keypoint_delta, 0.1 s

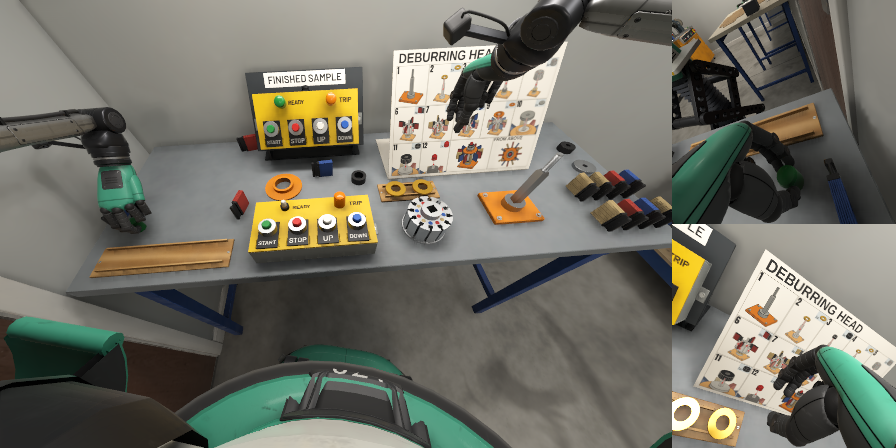R 247 262 442, -1 100 1, 14 0 99, 25, tips 15 27 125, 24 67 126, 6 67 126, -10 40 66, -21 39 59. L -500 437 316, -18 98 -6, -34 0 94, 22, tips 15 -28 124, 24 -65 125, 7 -66 125, -10 -40 65, -21 -39 59. Base. Head 9 49. Camera 464, -1 82 57, 100 2 0

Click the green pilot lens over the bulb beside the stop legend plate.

R500500500499500496501500504t500500500i500500500m500500500r500501500l500500500 L500500500506500484494500516t501485496i499508498m499508497r500500497l500500497 B500500500 E500500
